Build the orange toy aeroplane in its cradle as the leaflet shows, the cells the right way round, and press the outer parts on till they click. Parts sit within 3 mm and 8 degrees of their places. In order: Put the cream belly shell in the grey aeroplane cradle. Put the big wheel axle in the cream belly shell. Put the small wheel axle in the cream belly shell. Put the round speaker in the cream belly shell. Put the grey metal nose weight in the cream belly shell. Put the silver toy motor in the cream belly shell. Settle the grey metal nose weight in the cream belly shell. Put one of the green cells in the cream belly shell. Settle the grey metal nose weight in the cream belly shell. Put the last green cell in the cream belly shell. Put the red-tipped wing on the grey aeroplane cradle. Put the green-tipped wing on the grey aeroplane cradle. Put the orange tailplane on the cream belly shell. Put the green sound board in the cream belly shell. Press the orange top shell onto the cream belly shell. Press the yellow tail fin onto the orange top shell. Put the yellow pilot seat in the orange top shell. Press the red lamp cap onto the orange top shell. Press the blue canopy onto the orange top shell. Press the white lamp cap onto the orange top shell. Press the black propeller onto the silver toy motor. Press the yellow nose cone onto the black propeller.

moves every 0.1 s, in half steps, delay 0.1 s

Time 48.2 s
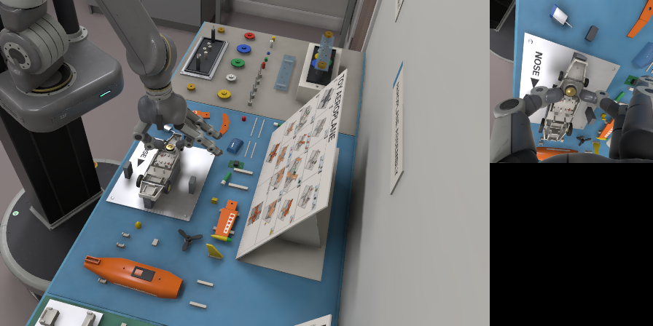C548 R467710444509600499600491503027t500474658i530620662m500524660r470621660e403565470

R500488500i500504496r500502498
R502478501i500502498
R515480510500508500500
R531488518500520500500
R551498524500538500500
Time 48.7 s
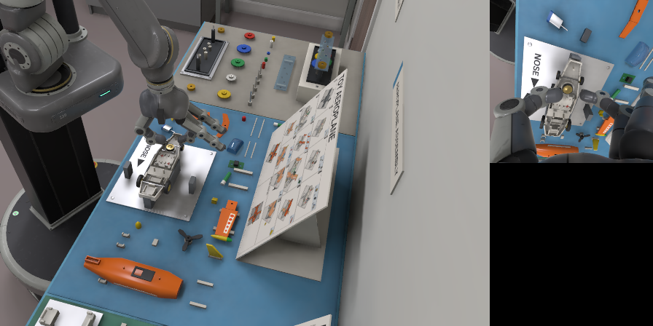C548 R469706445509600499600491499027t500473658i530624657m500524660r470624657e400565471

R567504529501554498500
R576506530501560496500
R577506531499564494500
R577506531499566494500
R581508534498566492500
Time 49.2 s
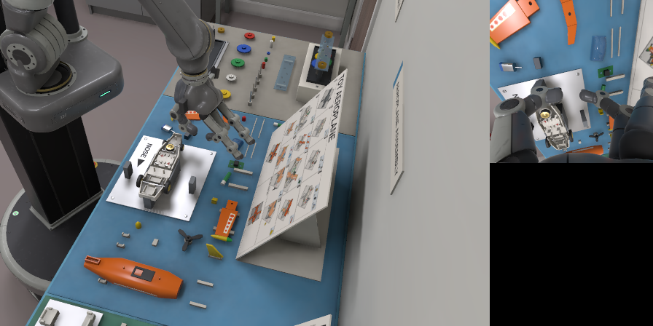C548 R490708454509599493581489442027t500473658i530625657m500524660r470624657e416569473

R582508535499568490500
R586506540498572489500e561526542
R590506542498574489500e562530552
R594506547498574484500e560534558
R593506548499576483500
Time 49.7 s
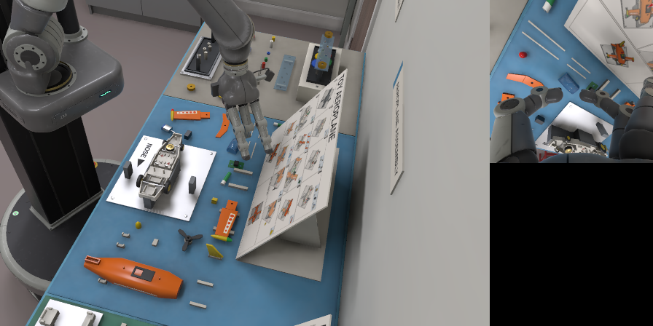C548 R515710465511598485523483404027t500473658i530625657m500524660r470624657e434577485

R592506553499576483500
R593508556498576482500
R592506557500576478500
R590506559503576478500
R590506559503578478500
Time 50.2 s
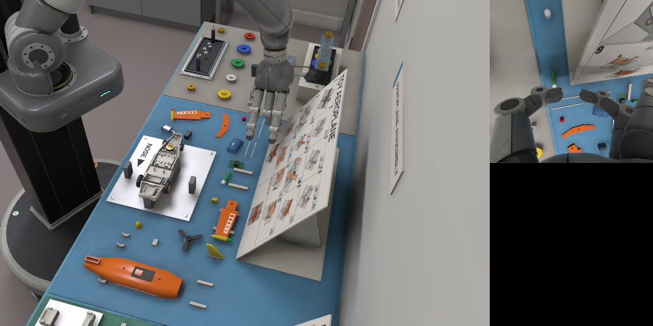C548 R540711480512596476449486415027t500473658i530625657m500524660r470624657e449592504

R589506558503576478500
R588504555505576474500
R589502551508576474500
R584504540510570478500
R576504523509558482500
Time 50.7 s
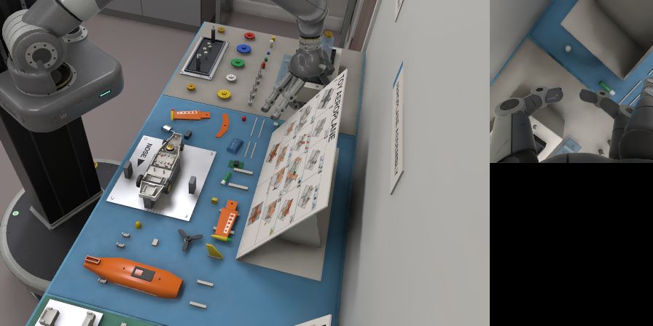C548 R565712495512595472404504472027t500473658i530625657m500524660r470624657e462616517

R560502499503516492500
R541502481496466507500
R525504466492432516500
R513504458490418522500
R502506461490422522500
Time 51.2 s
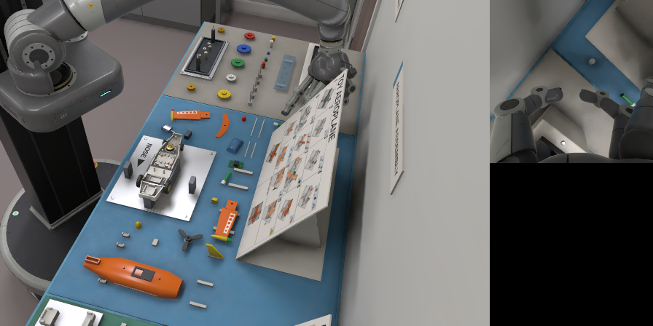C548 R575714491513595472413498450027t500473658i530625657m500524660r470624657e469625511

R494506465492434519500
R490506472494452513500
R489506476496470507500
R493502486498486503500
R495500492499496502500
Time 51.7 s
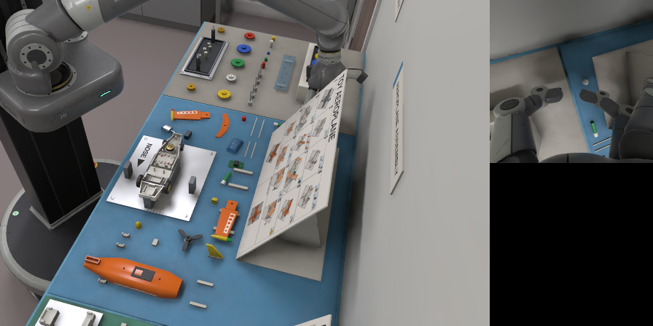C548 R573715483514595472448483416027t500473658i530625657m500524660r470624657e469620504

hold
hold
R503494507500498500500t500502500m500498500
R507488514500494500500t500505500m500495500
R509480523500490500500
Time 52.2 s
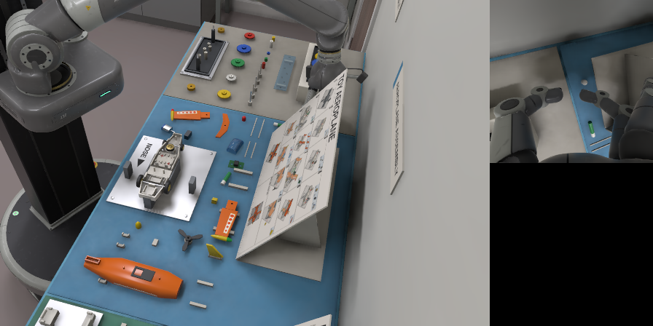C548 R574714484514595473450483415025t500475658i530625657m500523660r470624657e469620504

R510476528500486500500t500501500i500499501m500498499
R514470533500484500500t500502499i500495504m500496498r500496504
R518466538500482500500t500498500i500500499m500499500r500501500
R519462541500480500500t500500499i500498501m500497499r500498502
R516464541500480500500t500501500i500503497m500501501r500502498
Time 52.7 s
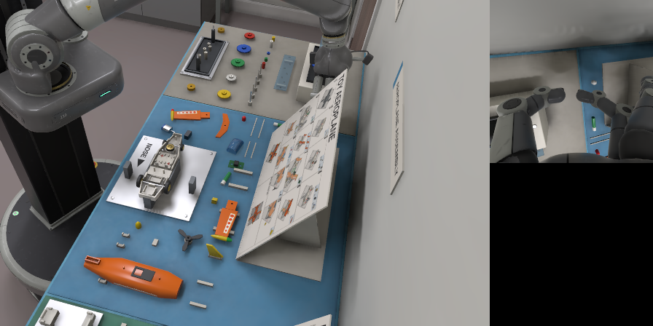C548 R578707493518595475463483409018t500477657i530622659m500518659r470624658e469619505

R510470540500488500500i500501500m500498500r500500499
R496476538t500502501i500502499m500501501r500503497
R468474549r500505496
R436468558r500505496
R410466554
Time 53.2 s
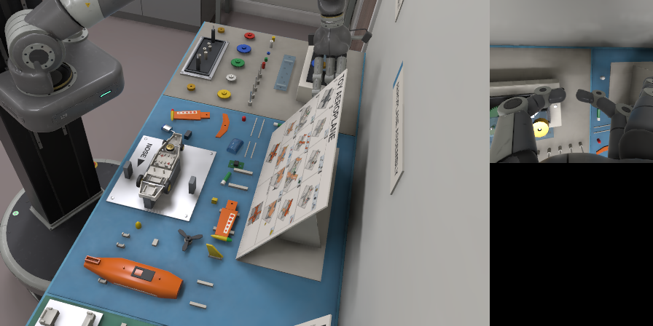C548 R575699505520595476470483406016t500479658i530624657m500518660r470622659e466616509

R387480548
R355494544
R513502487495496497500 B499500501
hold
R519508486t500498501
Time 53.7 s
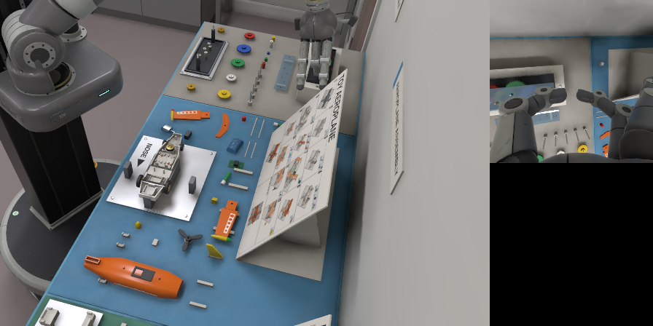C548 R569692508523594475465484408015t500480657i530624657m500519660r470623658e457605513

R497506493
hold
R501504496
R500496493t500498501
R501484491
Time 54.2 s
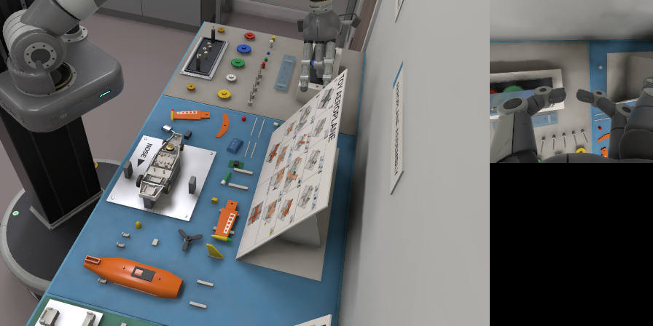C548 R569692507522594475466484407017t500478658i530624657m500519660r470623658e458606512

R501472491
R493468496499498502500t500501500
R484472499499492502500t500501500
R461480501499486504500
R430486502499476509500
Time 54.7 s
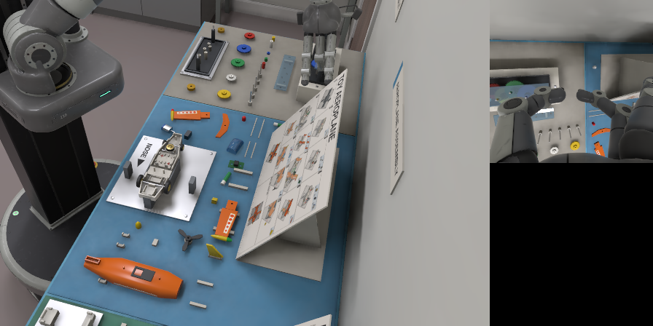C548 R565685506522594476472482406017t500478658i530624657m500519660r470623658e453600511

R405494500497468512500
R389498494496460514500
R383502486497456515500
R381504477496452517500
R384506469496450517500
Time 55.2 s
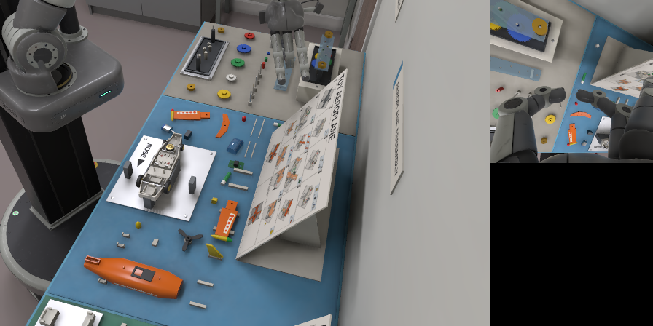C548 R539684504520596481507479403017t500479658i530624657m500519660r470623658e436583505

R389510466497450515500
R391512455497450515500
R393514452499450516500
R396518447499450516500
R400522442498450513500
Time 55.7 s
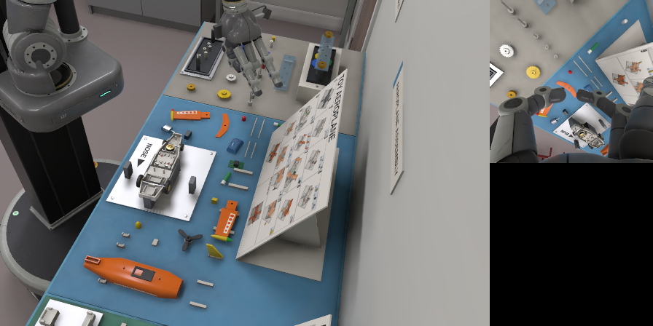C548 R508688493516598487556480419017t500479658i530624657m500519660r470623658e415569490

R402526438500450512500
R407532434501452510500
R416544431501456510500
R425558432501460510500
R442566443500468507500
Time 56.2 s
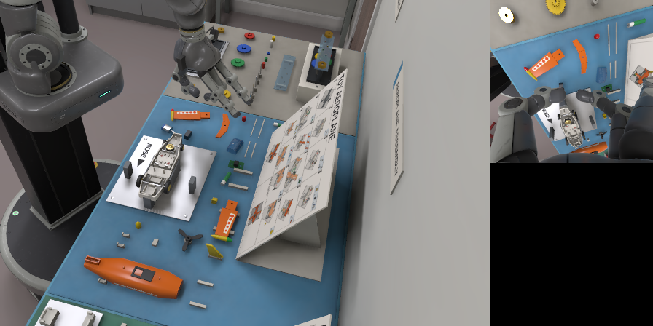C548 R480699474511599494589487456017t500479658i530624657m500519660r470623658e399565478

R464568460499476504500
R483558475501486503500
R494542487
R499522494
R500508500
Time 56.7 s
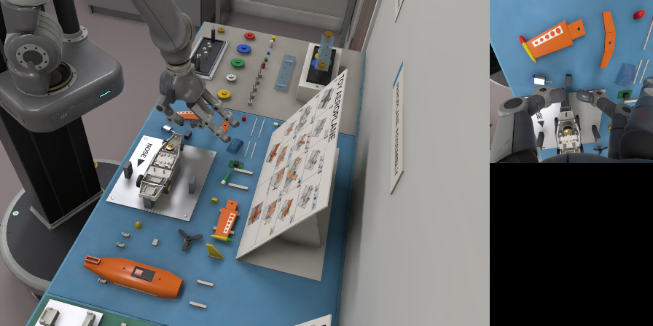C548 R475713467510599496594490467017t500479658i530624657m500519660r470623658e408566479

hold
hold
hold
R499514502500506500500
R499528502500514500500
R502530501
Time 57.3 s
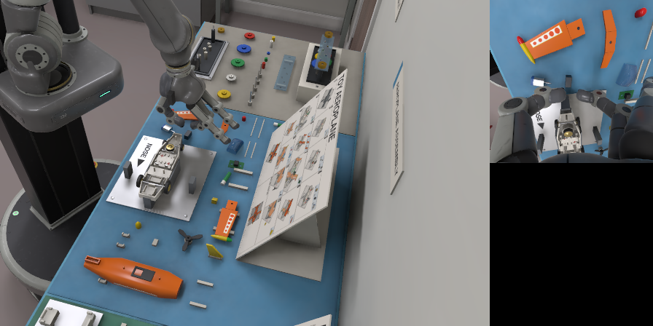C548 R475714467510599496593489465017t500479658i530624657m500519660r470623658e410567479

R502526501
R500518500
R500512500
R500506500
hold
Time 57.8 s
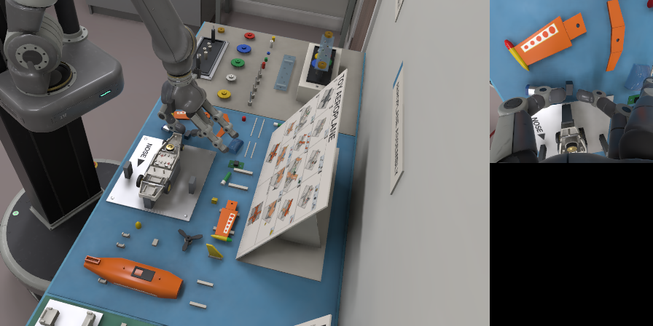C548 R476721468509599495592490461017t500479658i530624657m500519660r470623658e417569481

R500500500
hold
Rt500504500m500496500
Rt500505500m500495500
hold
Rt500504500m500495500
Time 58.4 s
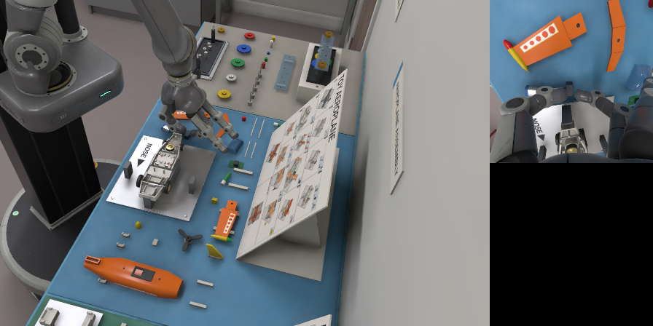C548 R476721468509599495592489461010t500482658i530624657m500515660r470623658e417569481

Rt500504500m500495500
Rt500504500m500495500
Rt500500499m500498499
Rt500502497i500497502m500495496r500499500
Rt500504496i500493506m500491494r500495504
Rt500505496i500493506m500491494r500492507
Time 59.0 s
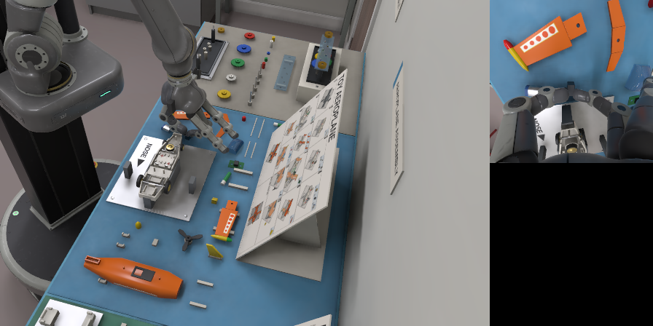C548 R476721468509599495592489461006t500483658i530622659m500512660r470621660e417569481

R500498500t500507497i500492506m500490495r500492506
R500488500i500492506r500494504
R499474497500504500500i500492506r500495503
R497452493500514500500i500492505r500494504
R495430485502526501500t500506496i500492505r500493505
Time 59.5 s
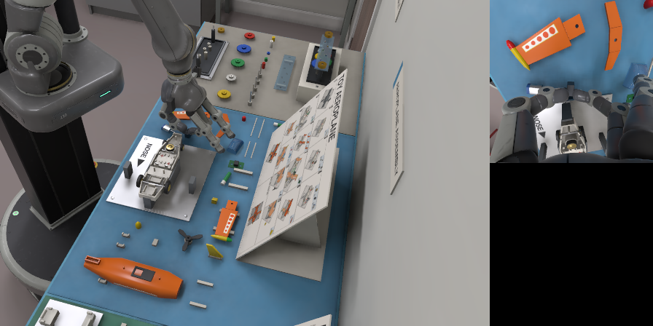C548 R476718467509599495591489460005t500484659i530612667m500512660r470610668e414568480

R489418462502544501500i500492505r500493504
R482420436501560503500i500492504r500497502
R477436418502572504500r500501499
R475454407501576503500i500496502r500499500
R472472400499576502500i500495502r500499500
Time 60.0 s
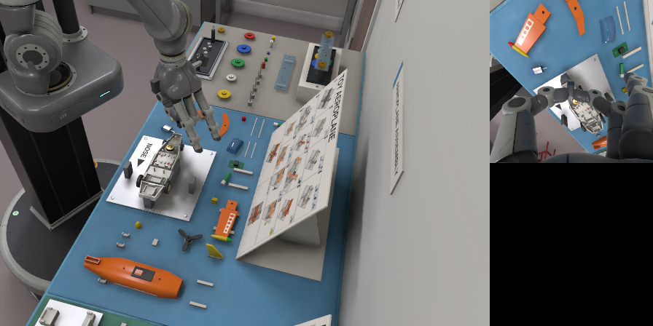C548 R471697452505600493558492419005t500484659i530599674m500512660r470604672e394564474

R469486398498576503500r500497501
R470504397496574502500r500496502
R471520398494570501500
R475534414496558499500r500495502
R479542436496544499500e564510501
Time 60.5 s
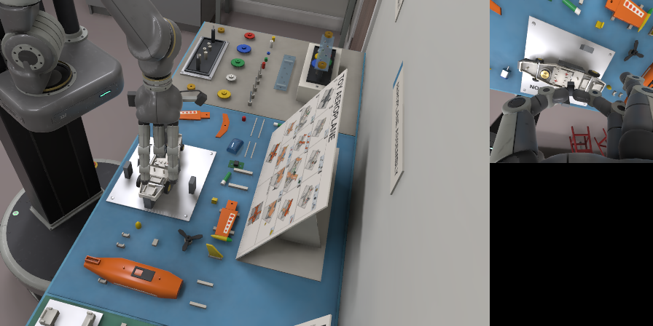C548 R463697425499600491494491401005t500484659i530595676m500512660r470599675e402565472

R488538464496526499500e554510504
R495530485497510501500r500498501e535508501
R497516493
R499504497498500499500
R500500500
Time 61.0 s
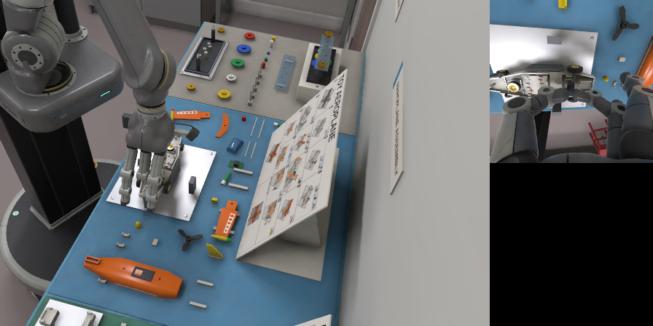C548 R461705418497599490477489403005t500484659i530595676m500512660r470595676e411567472

hold
hold
R499500502503502499500
R498500503506502499500
R499500502506504499500
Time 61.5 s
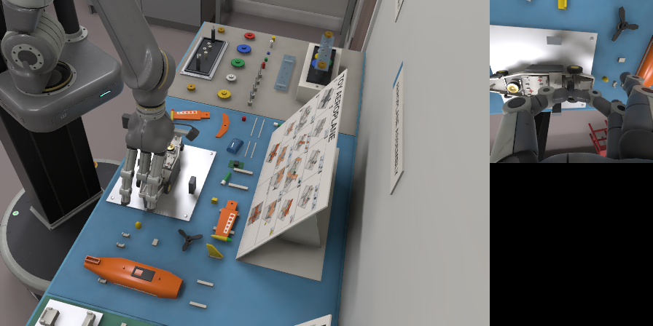C548 R460705418498600490476490403005t500484659i530595676m500512660r470595676e410567472

R499500502506504499500
hold
hold
R499502502
R497506501501500498500
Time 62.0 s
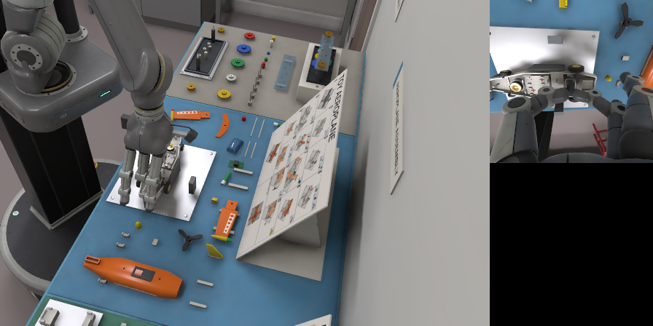C548 R460705418498600493475493404005t500484659i530595676m500512660r470595676e411567471

R498510499
R499510497
hold
R500502500
R499502502
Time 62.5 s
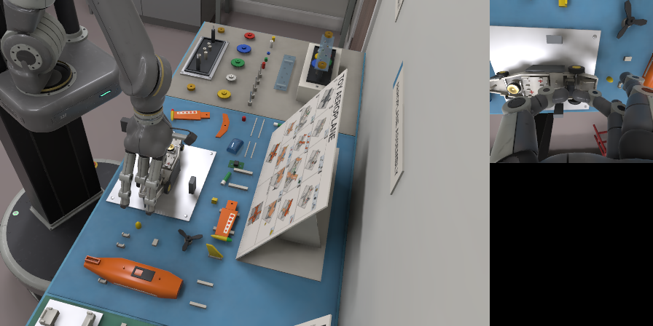C548 R460707418499600494475494403005t500484659i530595676m500512660r470595676e412567471

R501502503
R501502503
R499502502
R498504499
R499504497
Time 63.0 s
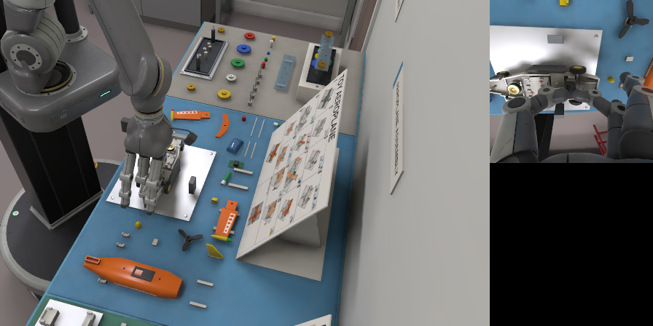C548 R460708419499600494475494403005t500484659i530595676m500512660r470595676e413568471

R501504498
R500504500
hold
hold
hold
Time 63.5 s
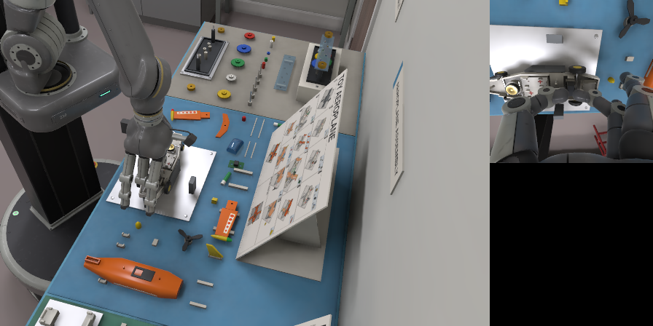C548 R460709419499600494475494403006t500484658i530595676m500512661r470595676e413568471

Rt500503498m500495497
Rt500501500m500499500
Rt500498500m500502500
Rt500497500m500503500
Rt500495500m500505500
Rt500492500i500511494m500509500r500511494
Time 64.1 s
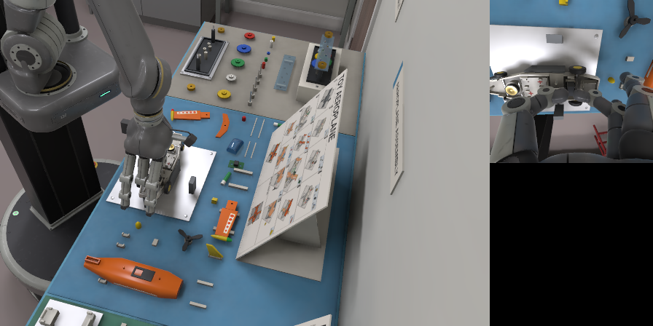C548 R460709419499600494475494403008t500483658i530595676m500513661r470595676e413568471

Rt500494500i500517491r500519490
Ri500517490r500520488
Ri500516490r500516489
Ri500514490r500511491
Ri500511492r500512490
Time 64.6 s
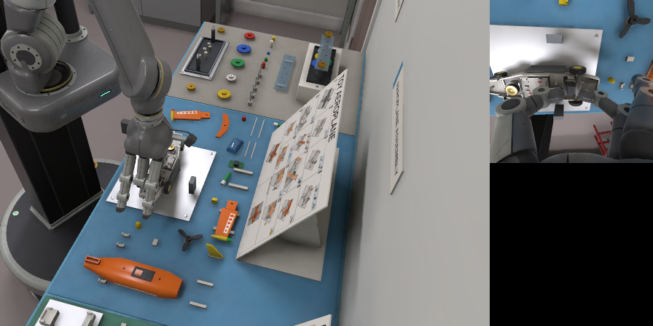C548 R460709419499600494475494403023t500476658i530613666m500522661r470613666e413568471

hold
Ri500503497r500505496
Rr500502498
R500492500
R500480500
